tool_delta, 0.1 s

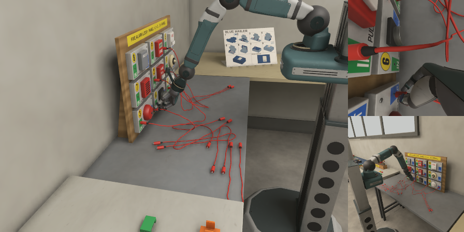R -105 558 1209, -84 46 -28, 28 82 50, 1, tips 13 36 125, 16 59 126, 7 46 63. Base. Camera 1442, -2 45 89, 100 4 0

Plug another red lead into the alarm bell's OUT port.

R502500503503506503499t503515496i503483494m500500500 B500500500
